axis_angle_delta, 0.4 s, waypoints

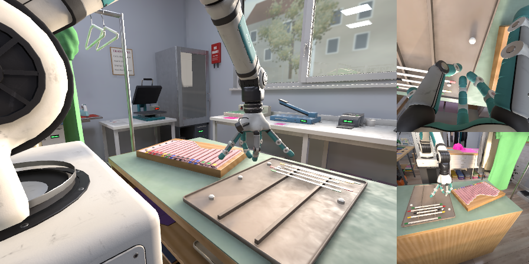R 650 138 77, 3 -3 -100, 69 73 0, 17, tips 0 -16 147, 112 -36 130, 9 14 147, -10 13 147, -110 -36 132. Base. Camera 100 -234 299, 62 75 -21, 77 -64 -2

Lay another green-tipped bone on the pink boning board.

position: 6.6 -6.2 0.0; rotation: -0.01 -0.01 -1.00 25.3; gripper: 1.7; thumb: 0.0 0.0 0.0; index: 0.3 -0.1 -0.2; middle: 0.0 0.0 0.0; ring: 0.0 0.0 -0.1; little: -0.3 -0.1 -0.3
base: 0.0 0.0 0.0
